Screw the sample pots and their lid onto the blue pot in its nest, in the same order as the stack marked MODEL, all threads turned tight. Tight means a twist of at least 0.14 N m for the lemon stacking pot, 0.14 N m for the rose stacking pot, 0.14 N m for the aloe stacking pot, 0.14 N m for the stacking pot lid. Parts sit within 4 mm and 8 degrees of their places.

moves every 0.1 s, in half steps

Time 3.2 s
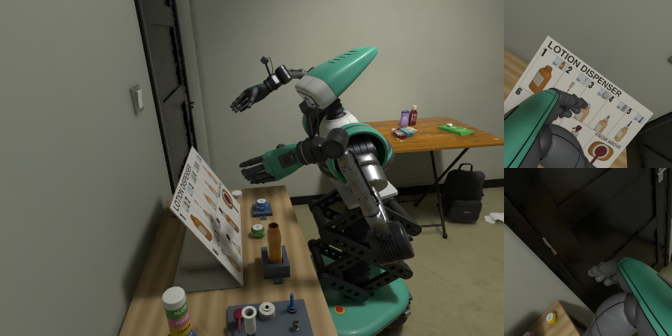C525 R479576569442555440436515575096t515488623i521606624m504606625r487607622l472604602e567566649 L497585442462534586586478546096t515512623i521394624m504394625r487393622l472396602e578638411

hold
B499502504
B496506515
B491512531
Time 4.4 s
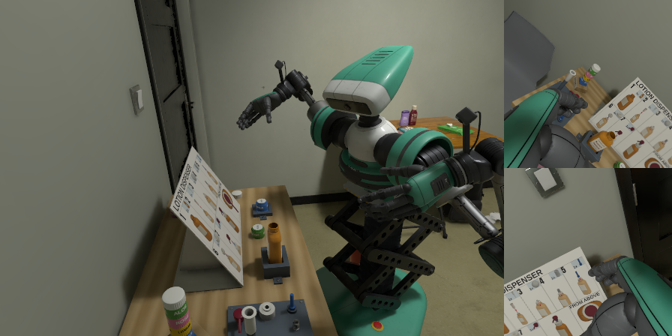C525 R494575502471555422411515544096t515488623i521606624m504606625r487607622l472604602e544566613 L561585392431534564561478577096t515512623i521394624m504394625r487393622l472396602e644638397

B486519549
B490513535
B495507519
hold
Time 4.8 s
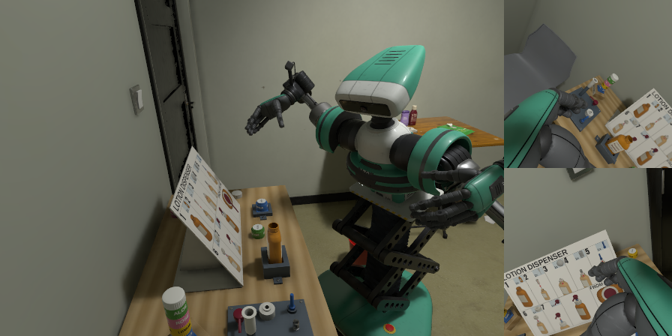C525 R501575489478555419408515536096t515488623i521606624m504606625r487607622l472604602e540566601 L578585385426534558554478582096t515512623i521394624m504394625r487393622l472396602e663638397

hold
hold
hold
hold
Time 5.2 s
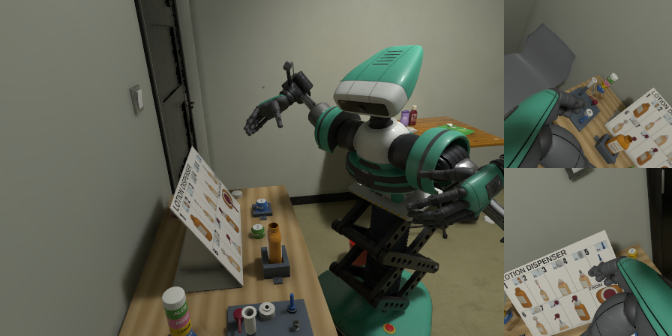C525 R500576489478555419408515536096t515488623i521606624m504606625r487607622l472604602e540566601 L577585386426534558554478582096t515512623i521394624m504394625r487393622l472396602e663638397

hold
hold
hold
hold
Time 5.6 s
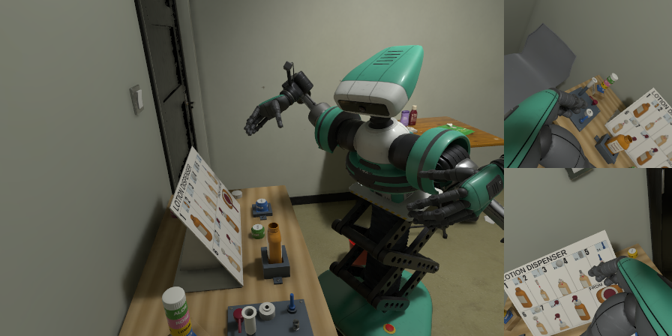C525 R500576490478555419408515536096t515488623i521606624m504606625r487607622l472604602e540566601 L577585386426534558554478582096t515512623i521394624m504394625r487393622l472396602e663638397

R498500498504498501500
R492500497508492503500
R487500496513488506500
R479500494517484507500e503492496
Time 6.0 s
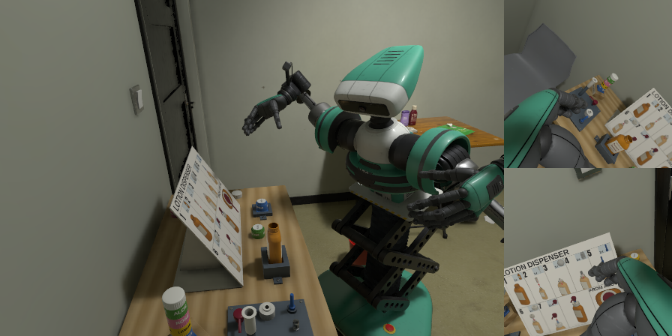C525 R499576489481560422405510531096t515488623i521606624m504606625r487607622l472604602e540565601 L577585386426534558554478582096t515512623i521394624m504394625r487393622l472396602e663638397

R475500494523478510500e505486493
R469500493526474515500e503486492
R462502496530470517500e502484490
R454502498531468520500e502484490
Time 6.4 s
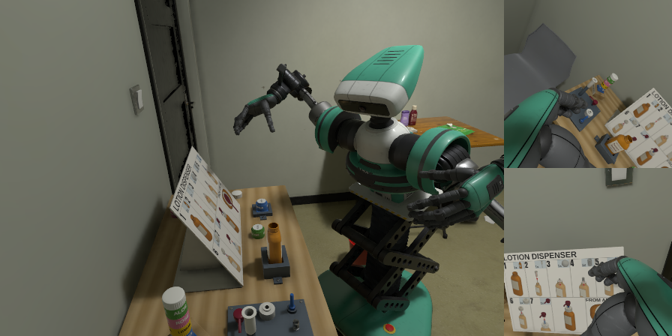C525 R492577488489573432401496512096t515488623i521606624m504606625r487607622l472604602e540562599 L577585386426534558554478582096t515512623i521394624m504394625r487393622l472396602e663638397

R447500501532468524500e502484488
R440500506534466528500e502484486
R437498512535466530500e502482486
R432496517537468533500e502482486
